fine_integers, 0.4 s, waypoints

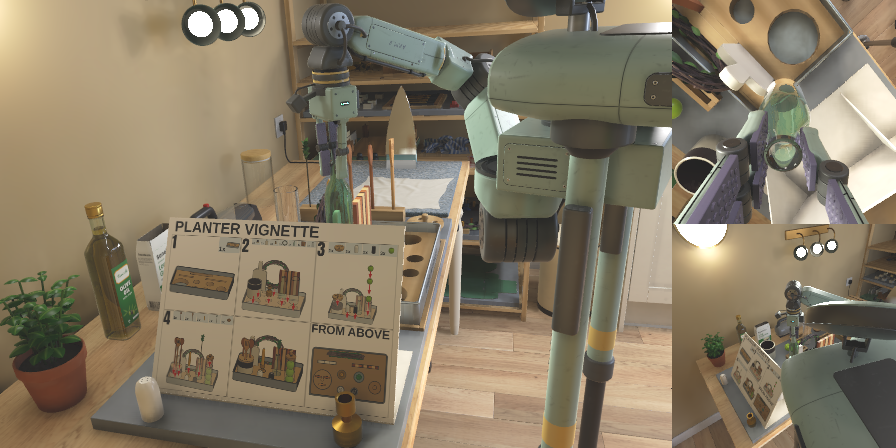R 551 33 343, 2 0 -100, -91 41 -2, 24. Base. Camera -44 840 625, 56 -74 -37, -81 -58 -7
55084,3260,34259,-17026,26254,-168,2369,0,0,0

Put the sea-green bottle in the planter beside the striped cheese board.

54544,-4563,32495,-15819,27108,-43,1144,-13,-20,2
